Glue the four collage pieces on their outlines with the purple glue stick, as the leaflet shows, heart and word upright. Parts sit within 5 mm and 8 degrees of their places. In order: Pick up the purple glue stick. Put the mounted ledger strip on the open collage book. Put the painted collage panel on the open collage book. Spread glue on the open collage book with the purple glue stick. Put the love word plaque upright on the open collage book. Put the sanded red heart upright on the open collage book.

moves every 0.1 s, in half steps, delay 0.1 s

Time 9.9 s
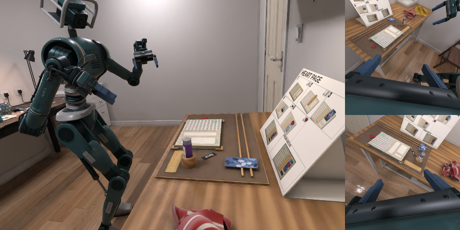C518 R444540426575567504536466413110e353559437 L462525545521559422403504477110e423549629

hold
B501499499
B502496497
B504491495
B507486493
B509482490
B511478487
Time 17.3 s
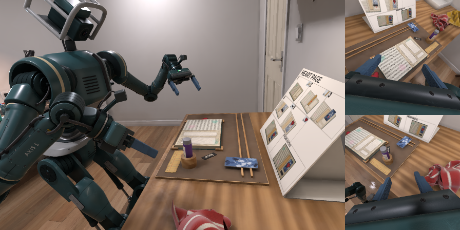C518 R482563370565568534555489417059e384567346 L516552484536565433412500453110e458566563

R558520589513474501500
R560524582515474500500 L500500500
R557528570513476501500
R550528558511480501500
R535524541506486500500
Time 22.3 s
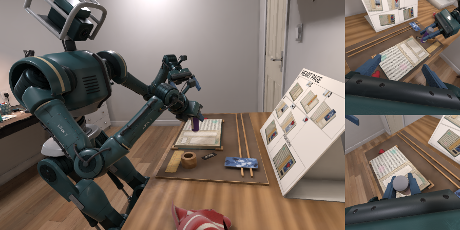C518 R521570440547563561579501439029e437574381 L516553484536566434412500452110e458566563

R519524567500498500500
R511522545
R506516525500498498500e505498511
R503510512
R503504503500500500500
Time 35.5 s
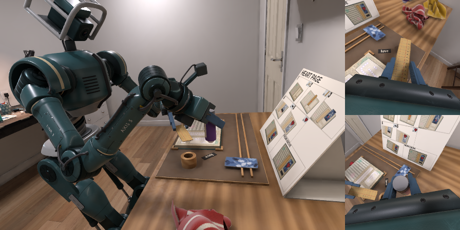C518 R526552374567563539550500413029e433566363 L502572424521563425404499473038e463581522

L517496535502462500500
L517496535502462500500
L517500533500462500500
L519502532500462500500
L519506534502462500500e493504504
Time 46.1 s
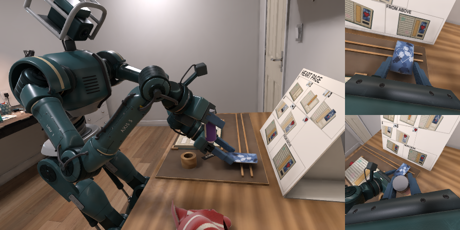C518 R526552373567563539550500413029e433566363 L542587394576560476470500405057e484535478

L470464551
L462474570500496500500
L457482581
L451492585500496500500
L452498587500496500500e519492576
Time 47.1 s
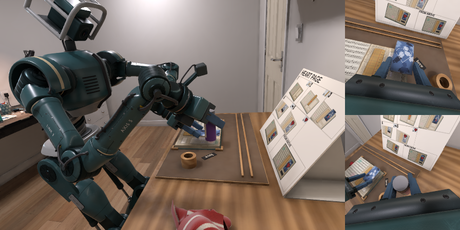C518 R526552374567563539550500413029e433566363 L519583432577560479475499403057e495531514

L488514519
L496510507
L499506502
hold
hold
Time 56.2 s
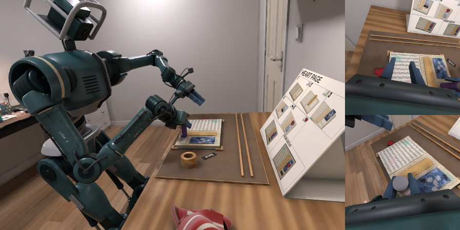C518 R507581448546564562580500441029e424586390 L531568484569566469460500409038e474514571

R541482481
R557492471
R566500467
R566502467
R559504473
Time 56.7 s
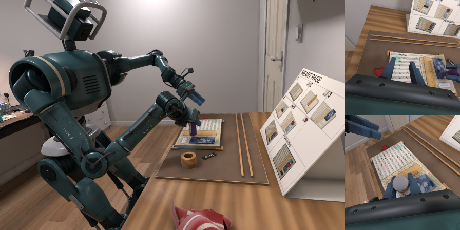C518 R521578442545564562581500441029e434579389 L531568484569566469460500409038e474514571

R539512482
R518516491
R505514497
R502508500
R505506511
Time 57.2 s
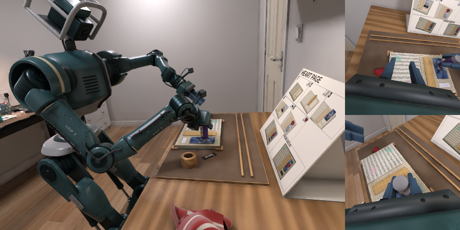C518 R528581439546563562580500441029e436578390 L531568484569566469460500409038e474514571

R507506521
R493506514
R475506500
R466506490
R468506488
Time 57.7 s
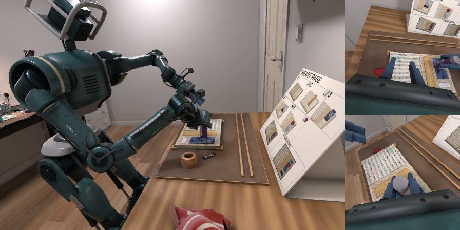C518 R526581440547563562580500440029e434579390 L531568484569566469460500409038e474514571

R488506485
R509506479
R522506474
R523506478
R515506494e511492493
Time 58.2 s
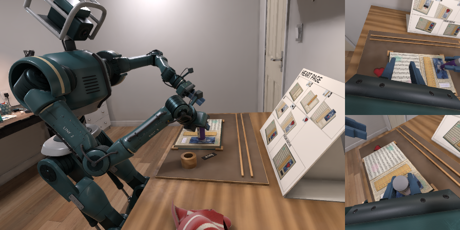C518 R526581436546563562580500441029e435578388 L531568484569566469460500409038e474514571

R505506513
R495506520
R486506518
R488506511
hold
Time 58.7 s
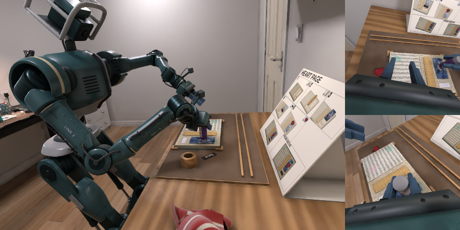C518 R526581438546563562580500440029e435579388 L531568484569566469460500409038e474514571

hold
R496494499
R494482493
R489468474500502500500
R480462454500504500500
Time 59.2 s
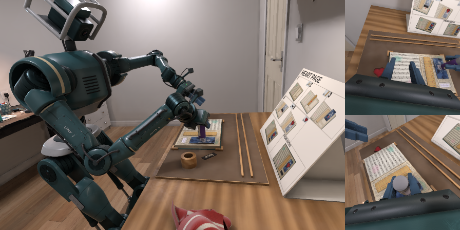C518 R524577436546564562580500440029e435578387 L531568484569566469460500409038e474514571

R470466431500504500500
R462474417500506500500
R457484406500508500500
R457492404500506500500
R461502413500506502500
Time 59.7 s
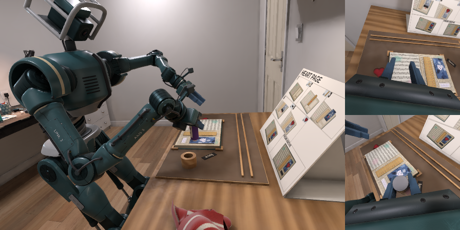C518 R514571414550563559576500435029e426579375 L531568484569566469460500409038e474514571

R470510429500506502500
R480514454
R487514474
R495510487
R499506496
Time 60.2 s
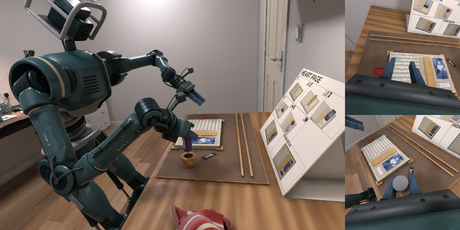C518 R509574402551564558575500433029e418580370 L531568484569566469460500409038e474514571

hold
hold
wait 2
R500508502
R500516502
R500522502
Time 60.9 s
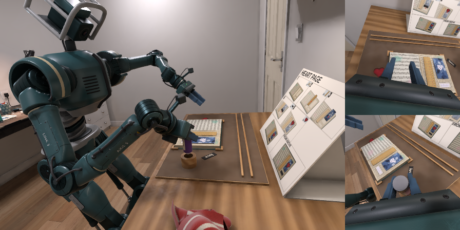C518 R509575402551564558575500433029e418581370 L531568484569566469460500409038e474514571

R498524500
R498518500
R500510500
hold
hold
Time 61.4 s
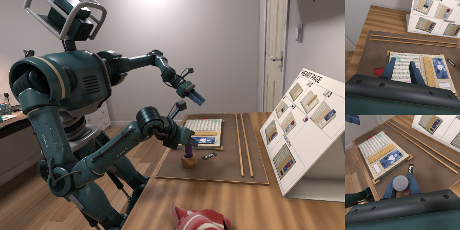C518 R509579403551564558575500433029e416582371 L531568484569566469460500409038e474514571

hold
R500506500
R500512500
R500516500
R500516498
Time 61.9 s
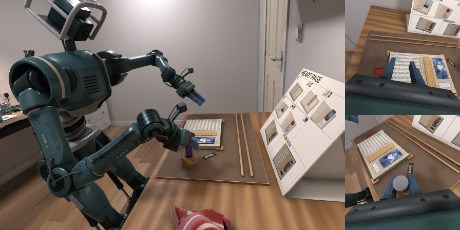C518 R509582403551564558575500434029e415583371 L531568484569566469460500409038e474514571

R500512500
R500506500500502500517
R500502500
hold
hold
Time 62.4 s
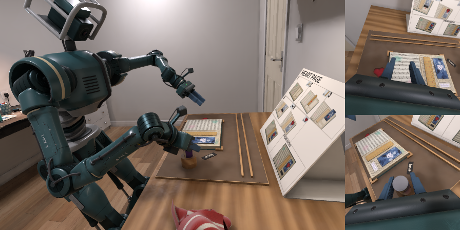C518 R509583403552564557574500433046e414583372 L531568484569566469460500409038e474514571

hold
hold
R494490493 L498500482500504500526
R488480486 L496500460500510500500
R482468478 L493500432502518501500
R479460474500500500540 L490500412502522501500e545488443
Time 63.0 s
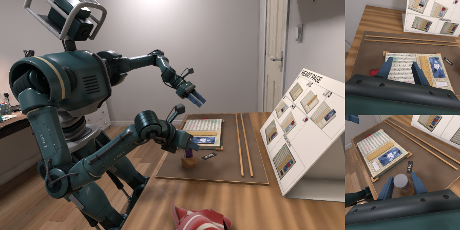C518 R507579400552564557574500433046e414582370 L530568476566566465453500412061e478514566

R480458472500504500540 L488504396500526502500e549492432
R485462475500510500540e493490479 L488510389500528502500e547496426
R495470481498518500540 L486516388500530502500e544500421
R502476483499522502540 L486516388500530502500e538502416
R505482486499520502500 L486520390500528502500e534506413
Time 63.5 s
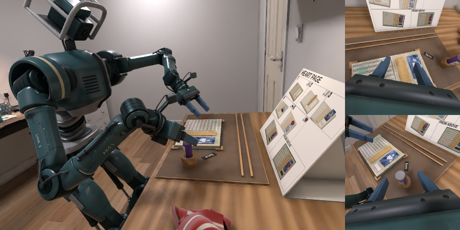C518 R504570394558565550566500425088e412580365 L527571447554568450432500427064e490513545

R506486490499516502500 L487524392500528502500e528506415
R503492495498510500500 L487528392500528502500e523512412
L488534398500526502500e517516413
L489536410500524500500e511518421
L490538428500520500500e505516437
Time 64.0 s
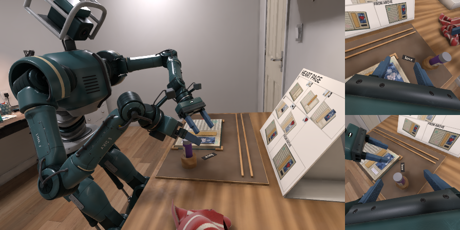C518 R505568393561565545559500420110e413579366 L524579419540569440416500445064e496516522

R500500500 L494532452500512500500
L497524474500506500500
L499514490
L500508500
hold
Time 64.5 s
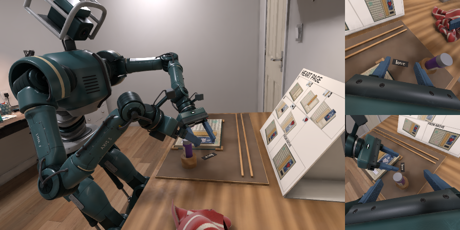C518 R505568393561565545559500420110e413580365 L523584412536569437413500451064e496519515

hold
L500500500
hold
L501502498
L506512490
L510524483
L512538481
L512544482
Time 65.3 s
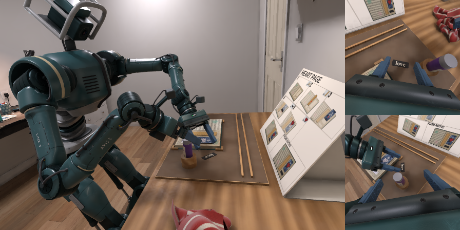C518 R505568392561565545559500420110e413580365 L525588409536569437413500451064e496523511

L508540490
L503530495
L500516500
L500510500
L500512500500500502500e500496494
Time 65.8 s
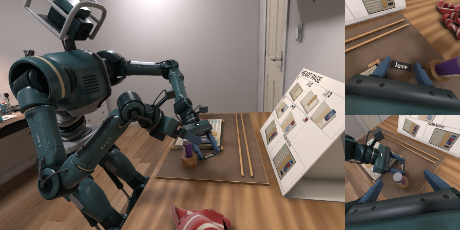C518 R504568393561565545560500420110e413580365 L526595407536569437413500451064e495528509

Le500496494
hold
hold
L499508502
L499506502502498501492
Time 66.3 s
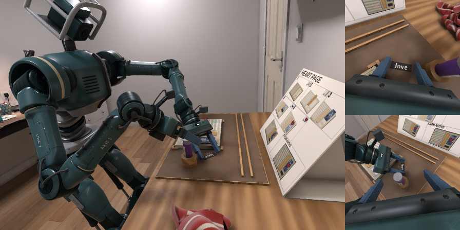C518 R504568393561565545560500420110e413580365 L526595407536568436413500451064e495527509

hold
L500506502500500502492
hold
hold
L500506502502500501492
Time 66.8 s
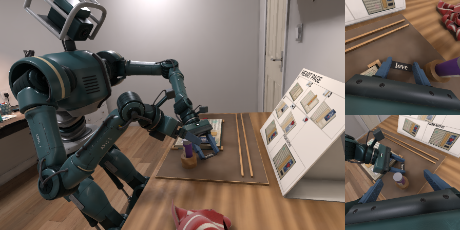C518 R504568393561565545560500420110e413580365 L526595407536568437413500451055e495527509

hold
hold
L499494502
L499480502
L499460504500496500500
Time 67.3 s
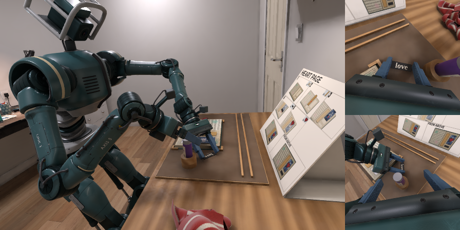C518 R505568392561565545560500420110e413580365 L526593407535569437413500451055e495525509

L496450509500492500500
L486456520500486500500
L481466532500478500500e502486524
L475476541500470500500e501498527
L473484546500464500500e500510523
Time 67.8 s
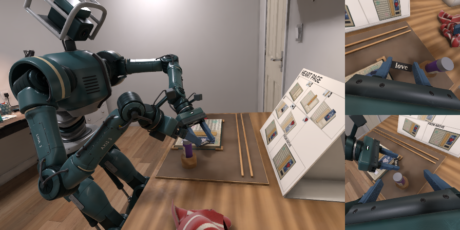C518 R505568392561565545560500420110e413580365 L522583414545569444422500437055e496521515

L471490549500462500500e500510515
L469494549500462500500
L469498549500464500500
L470502551502464500500
L470504551502462500500
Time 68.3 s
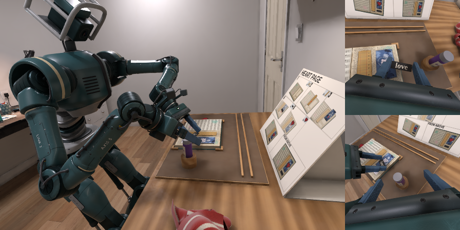C518 R505568393561565545560500420110e413580365 L514581427562569462448500415055e496524518

L469506549502462501500
L472510542500468500500
L474514537500474500500
L482514525502480500500e499510488
L491514513502488501500e499504490
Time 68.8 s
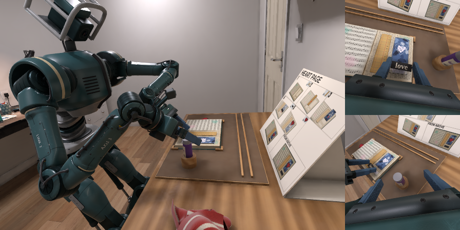C518 R505568393561565545560500420110e413580365 L507584438570569480473500404055e495529516

L497510505
L499506502
hold
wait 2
L502508500
L502516500
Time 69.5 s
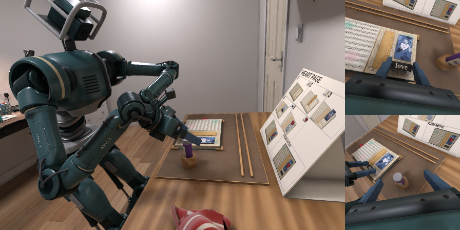C518 R505568393561565545559500420110e413580365 L506585439570569482475500403055e495529515

L500522500
L500522500
L500520500500498500500
L500516500
L500510500
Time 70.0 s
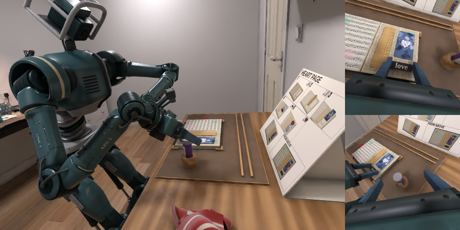C518 R505568393561565545560500420110e413580365 L507591439570569483476500403055e495533515

L500506500500500500510
L500504500500500500506
hold
hold
hold
